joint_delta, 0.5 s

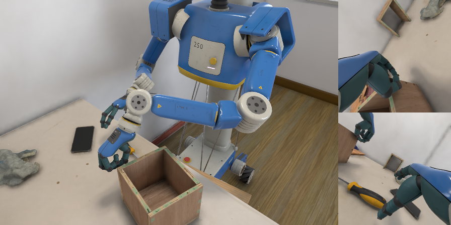R joints -5 35 -29 132 -24 -54 66, 502 -163 792, 57 15 -81, 82 -17 55, 96, tips 15 -12 123, 23 106 124, 6 106 125. L joints 63 30 -51 82 37 -77 38, 690 47 851, 5 15 -99, -97 26 -1, 0, tips 18 -37 107, 19 -51 107, 6 -44 66. Torso joints 517. Base. Camera 1004 483 1443, -64 -49 -59, -61 79 0

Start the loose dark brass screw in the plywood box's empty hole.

Rt500500500 L497506503499503505493500t500497499i500502499m500500500 B500500500
